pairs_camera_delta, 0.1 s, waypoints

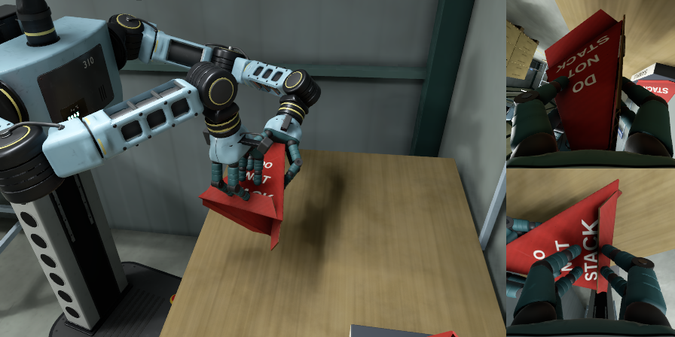R -18 30 861, 23 76 62, -52 63 -58, 27, tips 19 -20 131, 19 23 132, -19 23 132, -19 -20 131. L 27 12 935, -38 87 -31, 92 37 -7, 63, tips 19 42 130, 19 -38 131, -19 -35 131, -19 43 131. Base. Camera 761, -5 -80 -59

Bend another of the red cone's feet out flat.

R: position x=-47 y=+8 z=-69 rotation rx=+13.1 ry=+2.5 rz=-8.7 grip=-10 thumb thumb_x=+0 thumb_y=+1 thumb_z=-1 index index_x=+0 index_y=-9 index_z=-2 middle middle_x=+0 middle_y=-9 middle_z=-3 ring ring_x=+0 ring_y=+0 ring_z=+0 | L: position x=-2 y=+2 z=-2 rotation rx=+6.7 ry=-15.0 rz=+5.1 grip=-14 thumb thumb_x=+0 thumb_y=-27 thumb_z=-5 index index_x=+0 index_y=+40 index_z=-13 middle middle_x=+0 middle_y=+37 middle_z=-13 ring ring_x=+0 ring_y=-40 ring_z=-10 | base forward=+0 left=+0 turn_left=-0.1
